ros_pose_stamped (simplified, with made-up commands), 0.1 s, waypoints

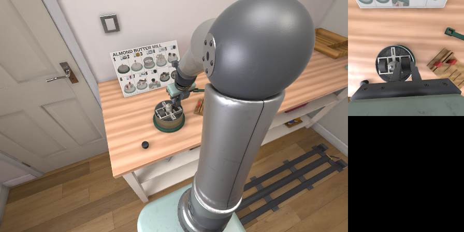R 469 -96 129, 33 3 -94, 10 -100 0, 23. Camera 3 120 628, 58 -25 -77, -40 -92 0
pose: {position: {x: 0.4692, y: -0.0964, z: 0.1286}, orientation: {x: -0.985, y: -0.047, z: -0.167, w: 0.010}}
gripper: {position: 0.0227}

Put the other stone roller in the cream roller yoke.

pose: {position: {x: 0.4689, y: -0.0925, z: 0.1124}, orientation: {x: -0.985, y: -0.049, z: -0.167, w: 0.011}}
gripper: {position: 0.0003}
